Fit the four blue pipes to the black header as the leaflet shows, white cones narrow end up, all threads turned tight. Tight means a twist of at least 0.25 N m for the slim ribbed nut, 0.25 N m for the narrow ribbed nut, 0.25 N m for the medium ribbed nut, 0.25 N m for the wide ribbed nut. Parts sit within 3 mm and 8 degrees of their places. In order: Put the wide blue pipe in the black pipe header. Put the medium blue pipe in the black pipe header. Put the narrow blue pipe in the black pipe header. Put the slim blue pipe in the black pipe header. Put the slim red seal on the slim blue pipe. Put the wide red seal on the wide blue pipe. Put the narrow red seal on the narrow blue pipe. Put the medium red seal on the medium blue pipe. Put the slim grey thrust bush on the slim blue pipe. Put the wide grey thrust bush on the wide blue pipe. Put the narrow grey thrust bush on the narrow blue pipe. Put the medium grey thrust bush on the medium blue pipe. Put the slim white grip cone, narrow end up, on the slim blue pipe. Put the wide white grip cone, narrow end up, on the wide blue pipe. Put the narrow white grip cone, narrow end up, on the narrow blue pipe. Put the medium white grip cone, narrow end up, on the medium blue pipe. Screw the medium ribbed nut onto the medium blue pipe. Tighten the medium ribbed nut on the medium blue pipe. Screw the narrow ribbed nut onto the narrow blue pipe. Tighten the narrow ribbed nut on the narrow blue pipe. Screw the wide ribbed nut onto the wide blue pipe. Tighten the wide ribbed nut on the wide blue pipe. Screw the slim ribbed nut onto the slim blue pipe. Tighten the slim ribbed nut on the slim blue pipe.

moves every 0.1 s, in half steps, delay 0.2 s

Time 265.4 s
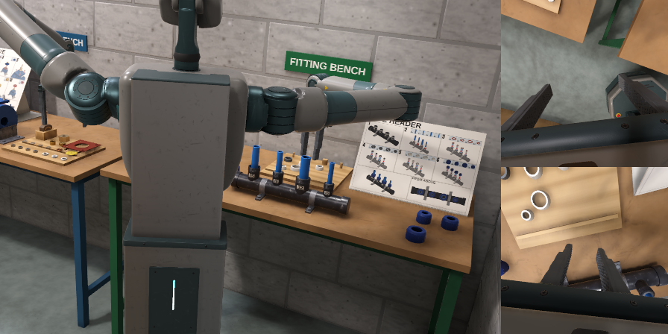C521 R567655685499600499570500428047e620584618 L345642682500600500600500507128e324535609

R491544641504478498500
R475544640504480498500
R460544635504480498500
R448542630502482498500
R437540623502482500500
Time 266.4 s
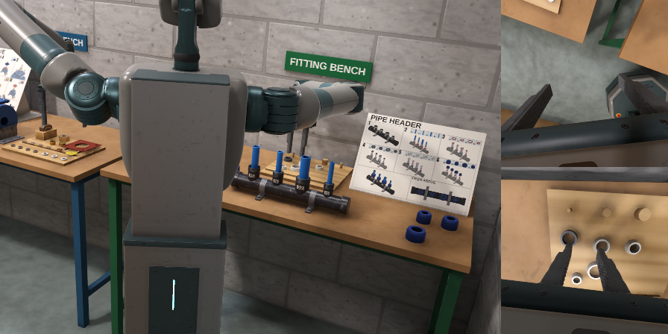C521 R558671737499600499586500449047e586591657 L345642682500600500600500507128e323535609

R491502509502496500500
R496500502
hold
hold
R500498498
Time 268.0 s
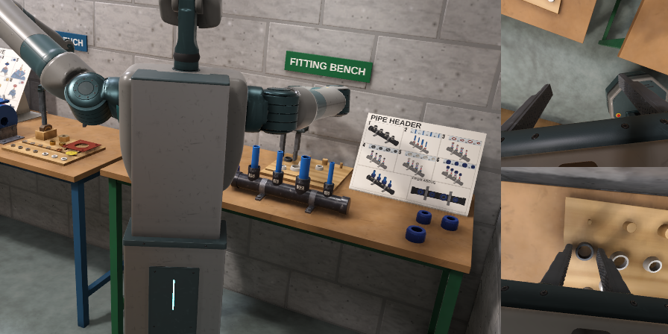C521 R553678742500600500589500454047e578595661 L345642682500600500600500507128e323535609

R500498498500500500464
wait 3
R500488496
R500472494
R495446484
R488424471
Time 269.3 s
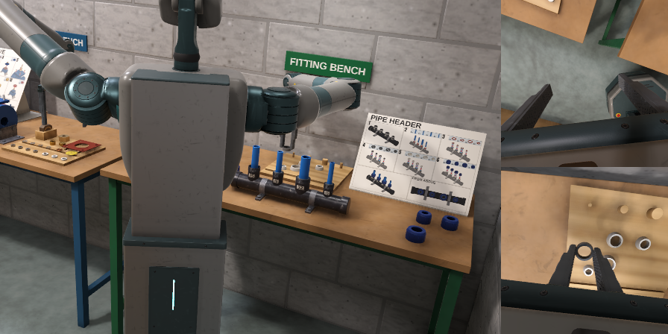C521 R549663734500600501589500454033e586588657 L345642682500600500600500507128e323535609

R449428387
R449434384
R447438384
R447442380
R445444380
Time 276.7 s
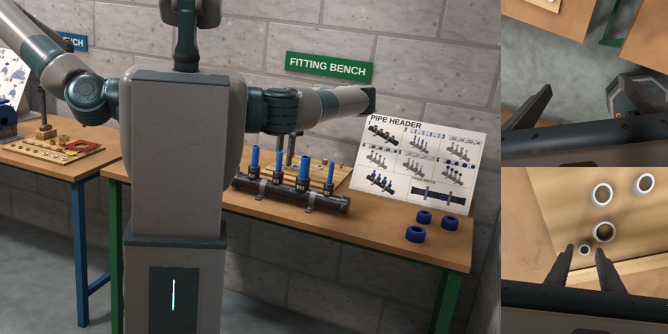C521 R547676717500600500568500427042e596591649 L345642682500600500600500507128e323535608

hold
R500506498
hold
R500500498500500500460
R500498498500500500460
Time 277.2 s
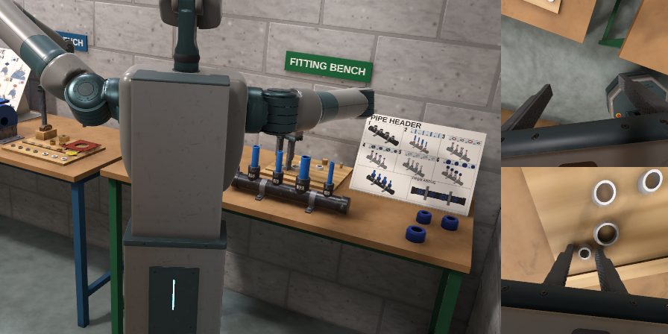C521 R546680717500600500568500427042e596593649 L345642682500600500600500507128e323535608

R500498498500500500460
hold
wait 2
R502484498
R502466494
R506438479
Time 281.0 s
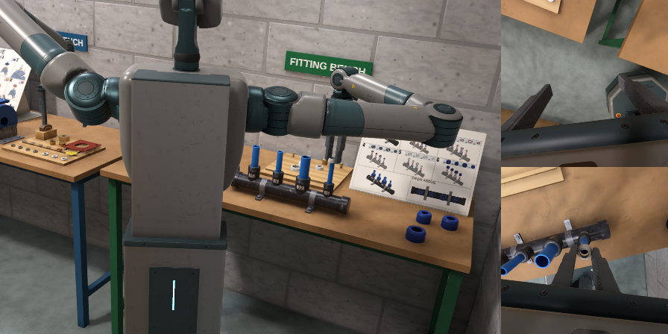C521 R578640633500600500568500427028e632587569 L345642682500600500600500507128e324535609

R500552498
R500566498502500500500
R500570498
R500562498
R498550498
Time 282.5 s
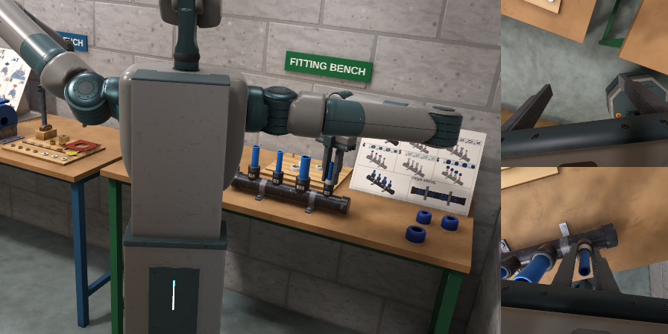C521 R578658633500600500568500427028e632587567 L345642682500600500600500507128e324535609

R500490498
R500478498
R507466508500498500500
R520456523500496500500
R538456549500494500517
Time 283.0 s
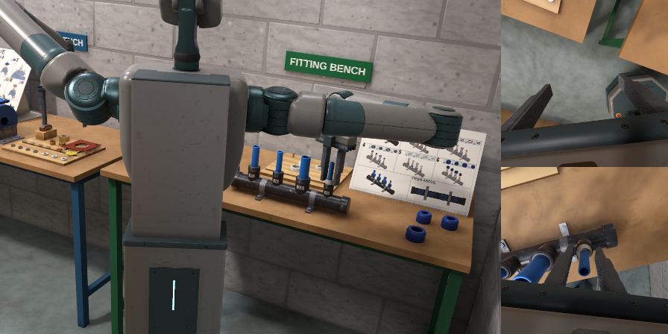C521 R578658633500600501568500427041e632587567 L345642682500600500600500507128e324535609

R556466576500492500500
R564480601500490500500
R565496617500490498500
R556508628500490498500
R544518633500488498500
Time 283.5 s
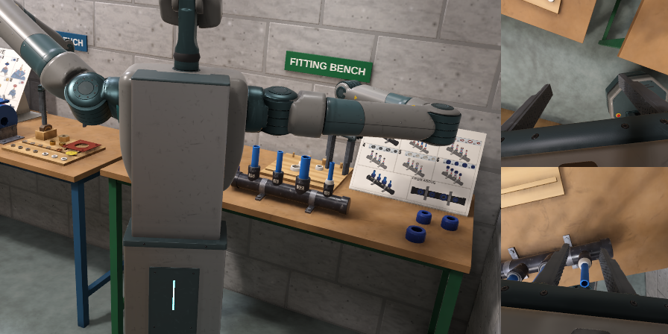C521 R586651644499600500571501430058e632586572 L345642682500600500600500507128e324535609

R528526636502488498500
R512532637502486498500e475490624 Le500504504
R494536637502486498500e468490629
R478538634502486498500e460494631
R460542629502486498500e452496630
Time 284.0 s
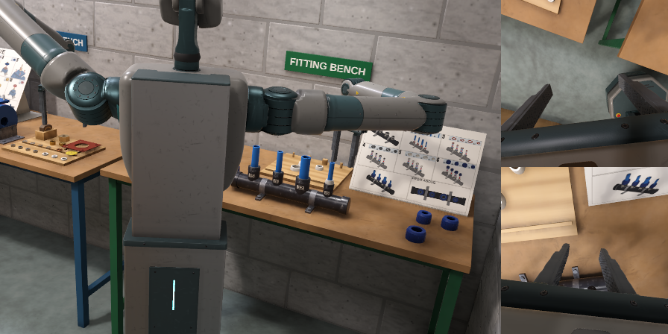C521 R594654671499600499576500435058e630584593 L345642682500600500600500507128e324535609

R445544624504486498500
R429544618504486500500
R416544609502486500500
R405544597502488500500
R398542590502488500500
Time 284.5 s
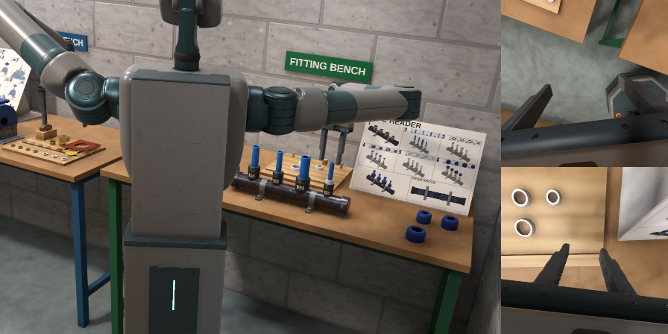C521 R586663697500600499582500443058e620584619 L345642682500600500600500507128e324535609

R401536576502488500500
R408530559502488500500
R425522542502490500500e445508564
R446514526502492500500
R467506515502494500500
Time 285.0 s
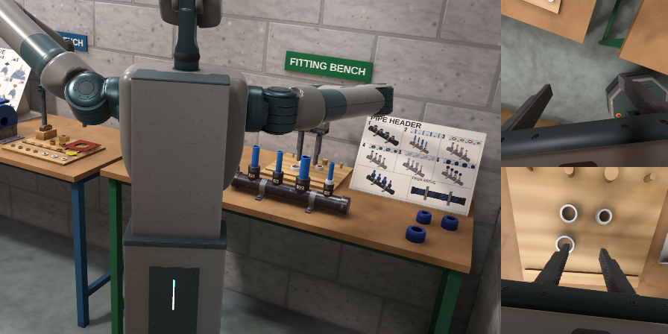C521 R567671714500600499587500451058e606587639 L345642682500600500600500507128e323535609

hold
R492500503
hold
hold
R500498498
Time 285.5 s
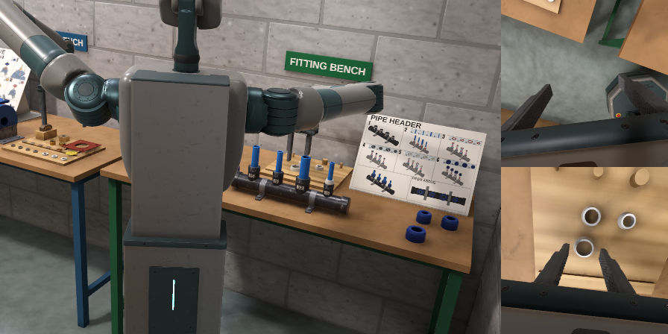C521 R560673718500600500589500454058e601587645 L345642682500600500600500507128e323535608

R500500498
R500508496
R502518496
R502528498
R502530498
R500526498
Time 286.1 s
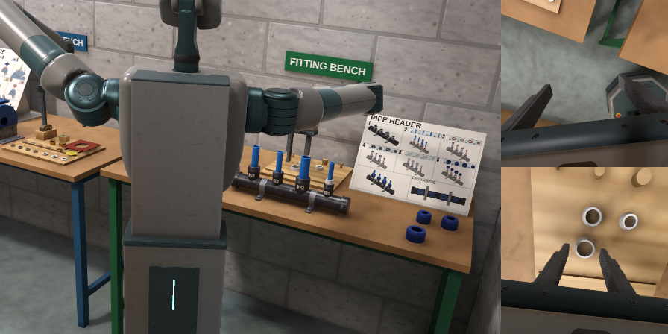C521 R559675718500600500589500454058e601588645 L345642682500600500600500507128e323535608

R500520498
hold
R500504498
hold
R500500498500500500460
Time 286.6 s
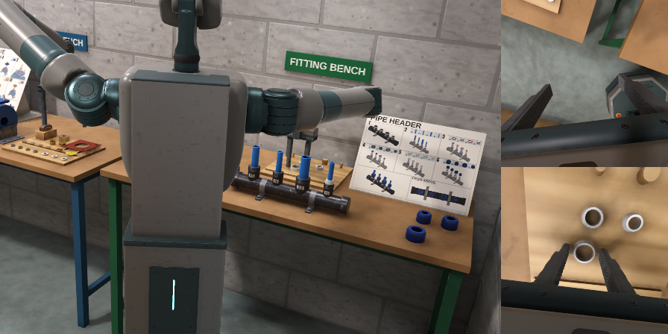C521 R560680718500600500589500454058e600591645 L345642682500600500600500507128e323535608

R500498498500500500460
R500498498500500500460
R500498498500500500490
R500498498500500500490
R500498498500500500490
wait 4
R500484498
R500468496
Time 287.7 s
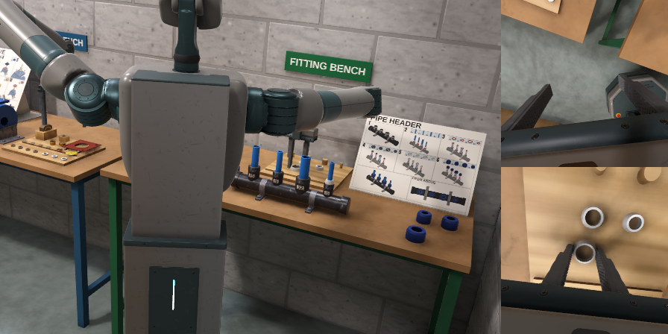C521 R560680718500600500589500454045e600591645 L345642682500600500600500507128e323535608

R499438482
R499414462
R499398432
R497394410
R496400390e551458436
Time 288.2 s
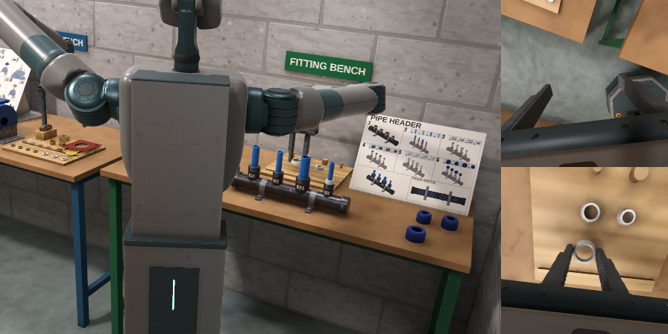C521 R559670715500600500589500454045e602588643 L345642682500600500600500507128e323535608

R495406380e553462428
R494414372e551470426
R496422368e548476422
R494426364
R494430362
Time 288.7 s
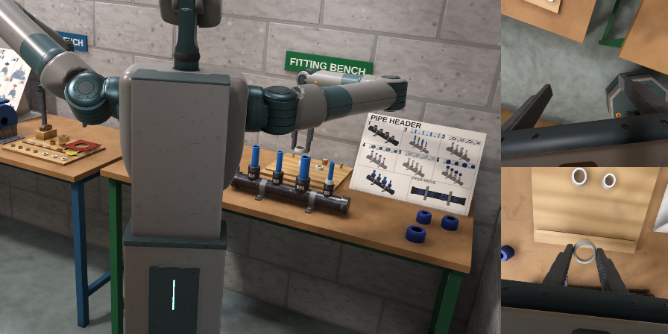C521 R559651693500600501589500454045e614579629 L345642682500600500600500507128e323535609

R495436358
R495442356
R495452354
R493462358
R494480370
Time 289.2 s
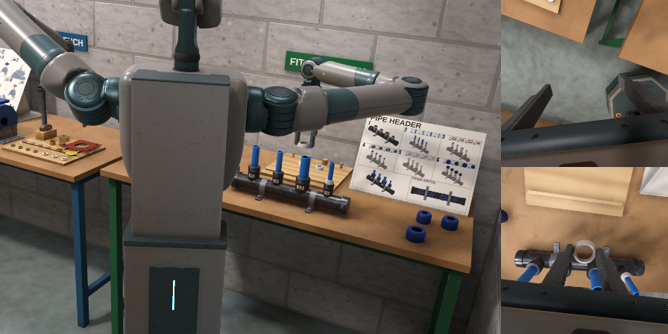C521 R558638666500600501589501454045e623577612 L345642682500600500600500507128e323535609

R496498390
R496512424
R499520454
R498516478
hold
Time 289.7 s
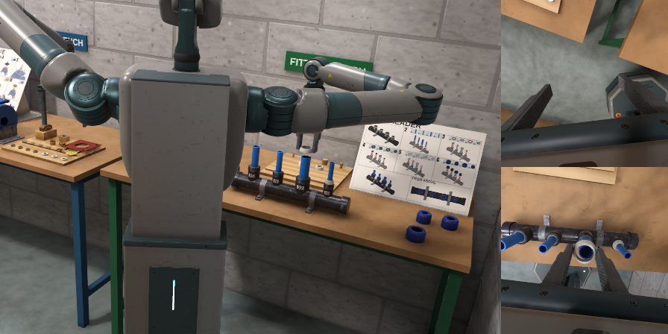C521 R558636644500600501589500454045e628579598 L345642682500600500600500507128e324535609

hold
hold
hold
R500502498
R500506498
R502512498
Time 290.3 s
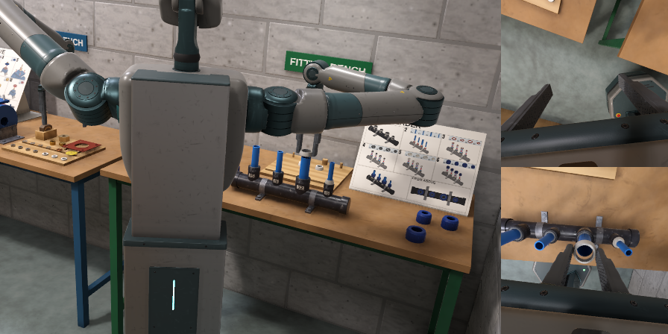C521 R557638642500600500589500454045e629580596 L345642682500600500600500507128e324535609

R502516498
R500518498
R500522498
R500536498
R500552498
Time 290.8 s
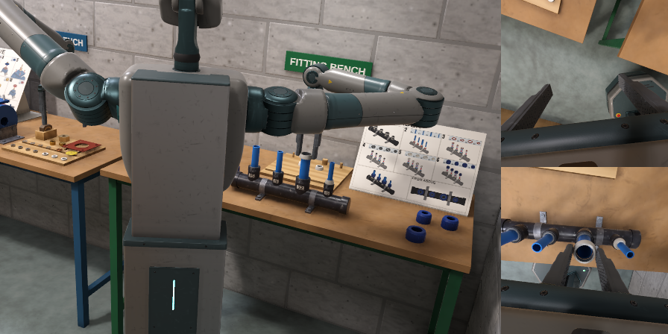C521 R558641642500600500589500454045e629581596 L345642682500600500600500507128e324535609

R500566498
R500570498e500512500
R500562498502500500500e500508500
R500550498e500506500
R500534498e498506504
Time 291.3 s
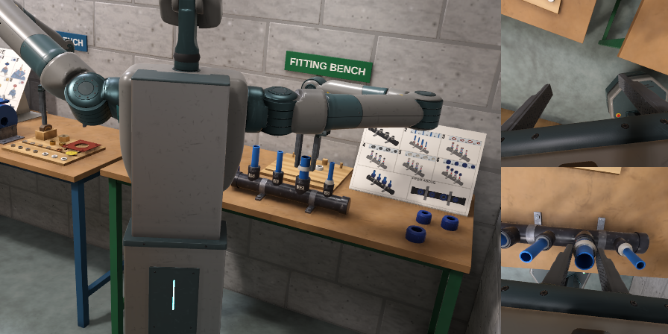C521 R558652642500600499589500454045e629583596 L345642682500600500600500507128e324535609

R500520498e496502502
R500510498
hold
hold
hold
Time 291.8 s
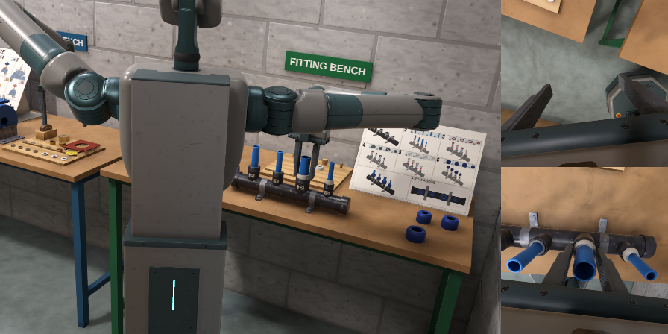C521 R558658642500600500589500454045e629584596 L345642682500600500600500507128e324535609

R500500498500500500512
hold
hold
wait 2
R500486498
R500474500
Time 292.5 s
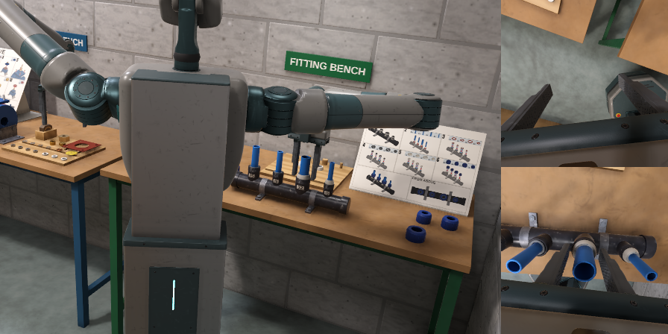C521 R558658642500600500589500454057e629584596 L345642682500600500600500507128e324535609

R505460514
R510452531
R521460563
R531476590500500500489
R537494614
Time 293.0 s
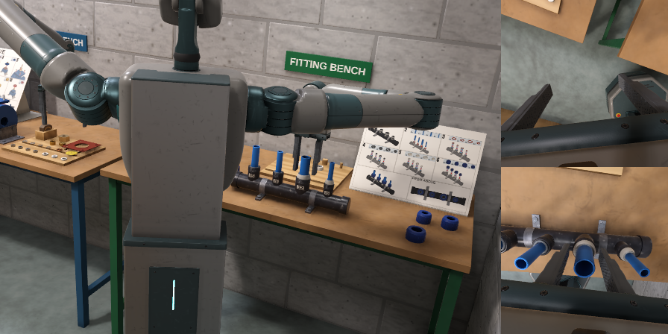C521 R558653644500600500589500454057e629583596 L345642682500600500600500507128e324535609

R541510623
R542522627
R544530627e471496572
R544534627e471494570
R544538625
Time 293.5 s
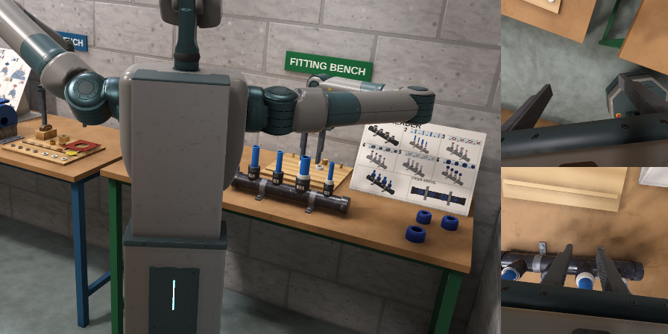C521 R565652665499600499589500454046e626582606 L345642682500600500600500507128e324535609

R544540625
R544542625
R544546625
R542548625
R541548621
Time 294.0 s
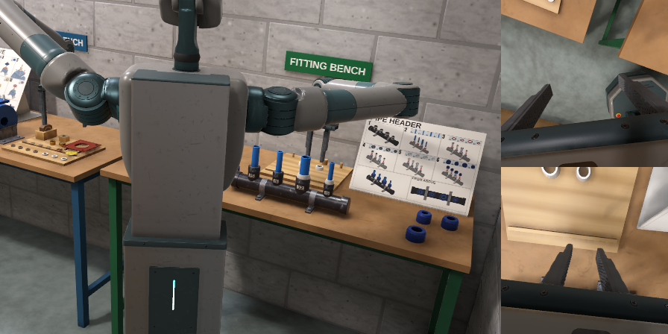C521 R573660691499600499589500454046e619582620 L345642682500600500600500507128e324535609

R539546615
R534542600
R528536582
R521526561
R515518539
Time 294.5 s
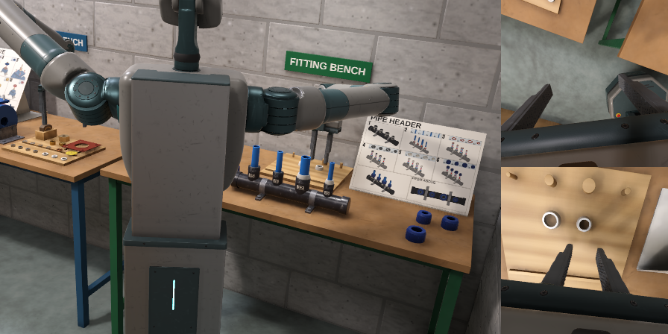C521 R581669715499600499589500454046e609586636 L345642682500600500600500507128e323535609

R508508521
hold
hold
hold
hold
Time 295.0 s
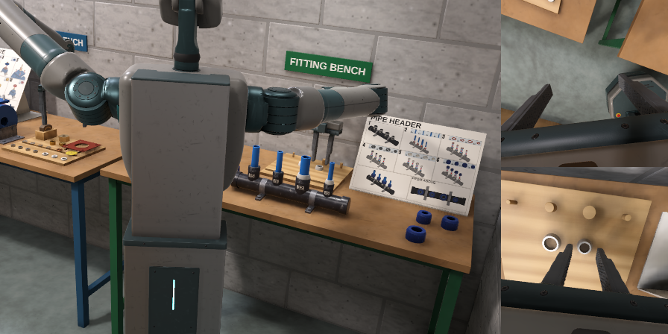C521 R584673724500600500589500454046e604588642 L345642682500600500600500507128e323535609

R500510498e493500509
R502520498
R500528498
R500530498
R500526498
R500520498
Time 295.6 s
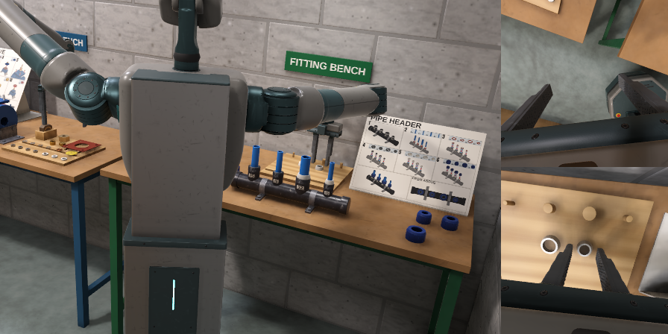C521 R584676724500600500589500454046e603589642 L345642682500600500600500507128e323535609

hold
R500504498
hold
R500500498500500500460
R500498498500500500460
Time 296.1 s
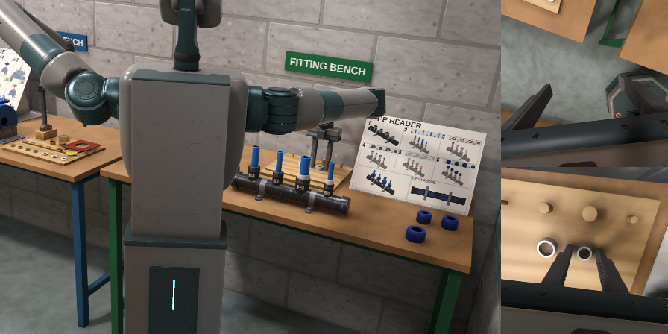C521 R584680724500600500589500454046e603591643 L345642682500600500600500507128e323535609

R500498498500500500460
R500498498500500500490
R500498498500500500490
R500498498500500500490
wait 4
R500484498
R498468496
R489440485
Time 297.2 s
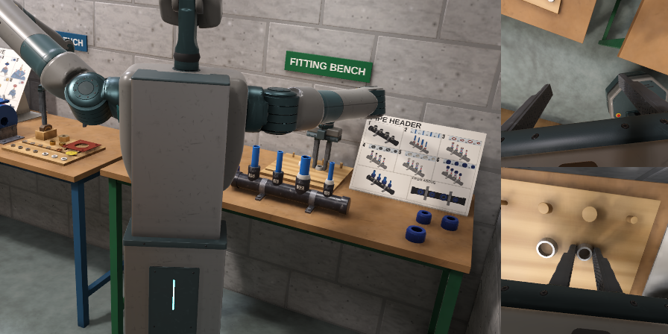C521 R584680724500600500589500454033e603591643 L345642682500600500600500507128e323535609

R479418467
R464404443
R450400422
R441406406
R434412399
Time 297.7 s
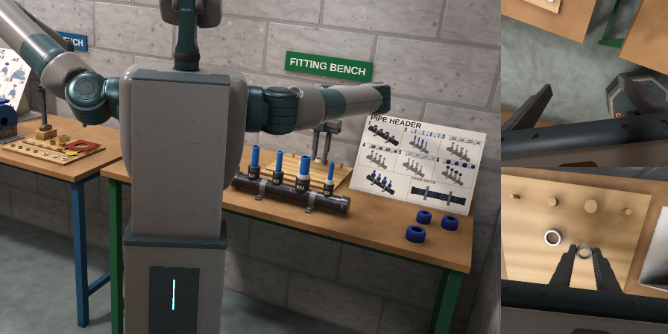C521 R581669720500600501589500454033e606586639 L345642682500600500600500507128e323535609

R430420393e531464454
R427424389
R425430385
R425436383
R425440381
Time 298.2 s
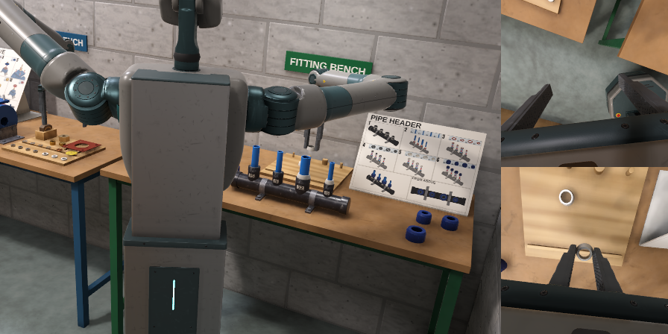C521 R567650699500600501589500454033e615577626 L345642682500600500600500507128e323535609

R425444381
R423448379
R423454379
R421462378e498476498
R423472381
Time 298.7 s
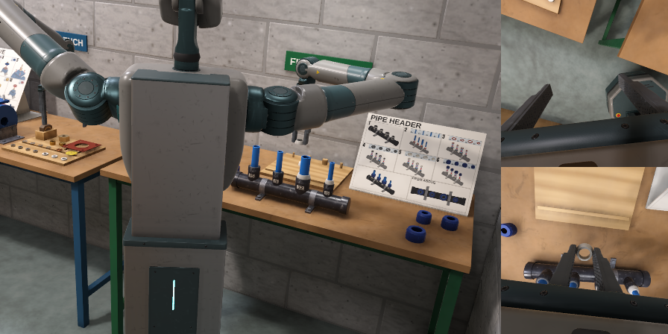C521 R554640678500600501589500454033e618575621 L345642682500600500600500507128e324535609

R430486393
R441502410
R459514439
R475520462
R489516481
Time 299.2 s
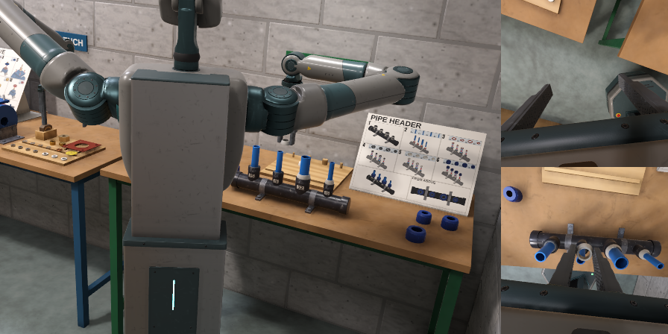C521 R540635656501600501589500454033e618571621 L345642682500600500600500507128e324535609

hold
hold
hold
hold
R500502498
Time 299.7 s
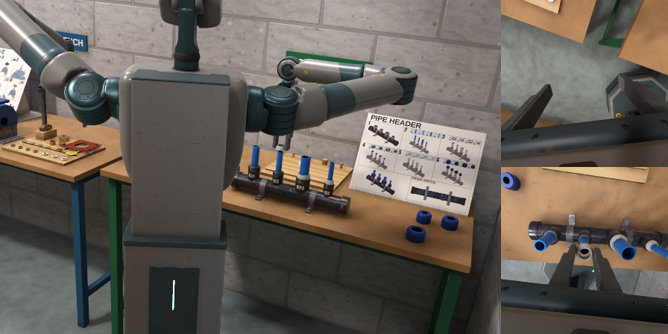C521 R537638651500600500589500454033e617572623 L345642682500600500600500507128e324535609

R500508498
R500512498
R500516498
R500518498
R500522498
R500536498
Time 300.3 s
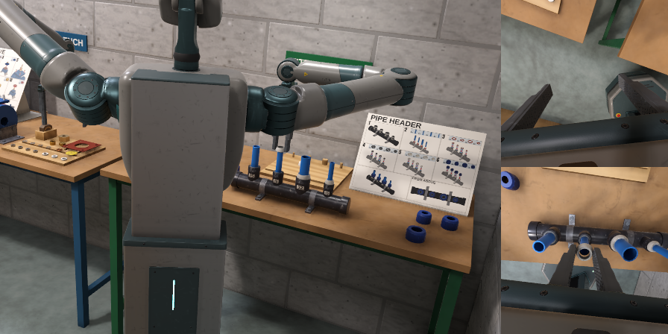C521 R537640651500600500589500454033e617573623 L345642682500600500600500507128e324535609

R500552498
R500566498e498524506
R500570498
R500562498
R500550496
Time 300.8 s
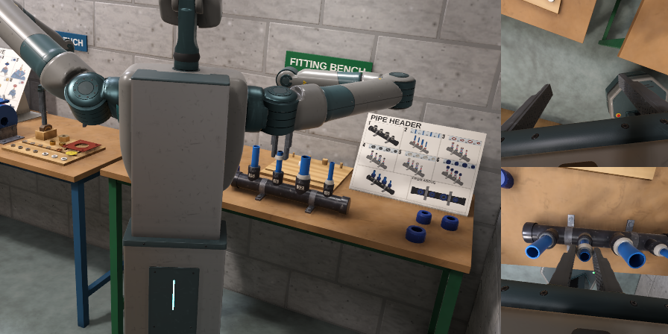C521 R537648651500600500589500454033e617577624 L345642682500600500600500507128e324535609

R500534498
R502522498
hold
hold
hold
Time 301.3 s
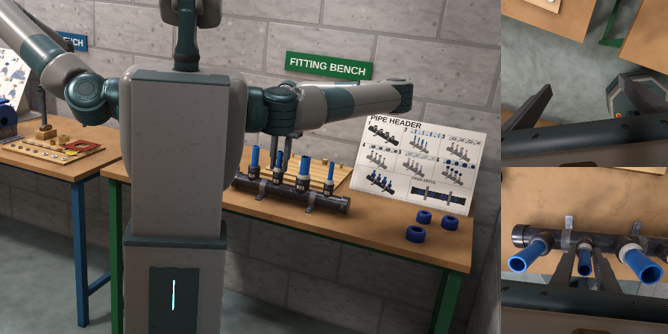C521 R537658651500600500589500454033e617580624 L345642682500600500600500507128e324535609

R500500498500500500512
hold
hold
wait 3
R500498498
R500488498
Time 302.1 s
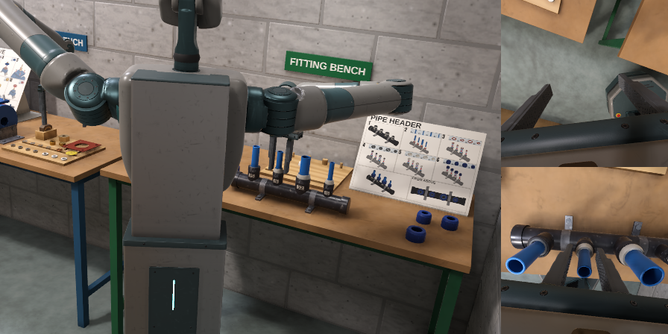C521 R537658651500600500589500454045e617581624 L345642682500600500600500507128e324535609

R500474500
R507460514
R514452531
R527460562
R537474589500500500506e493488509
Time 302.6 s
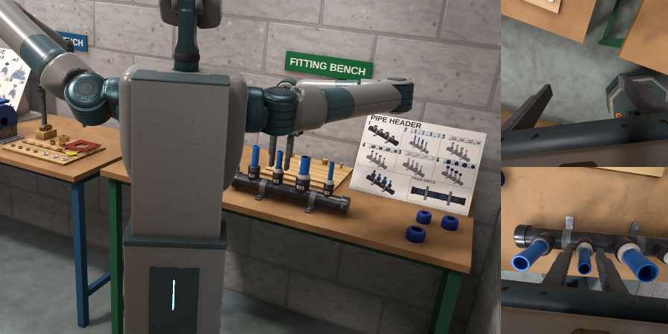C521 R537655652500600500589500454045e617580624 L345642682500600500600500507128e324535609

R545494611e489494517
R549510621e486496523
R551522622e482506529
R554530624e480510534
R554534624
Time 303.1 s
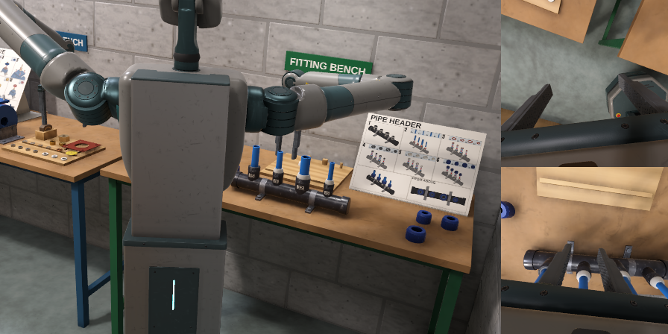C521 R545652674500600499589500454051e615578626 L345642682500600500600500507128e324535609

R552538624
R551542622
R549544623
R551546622
R549546621
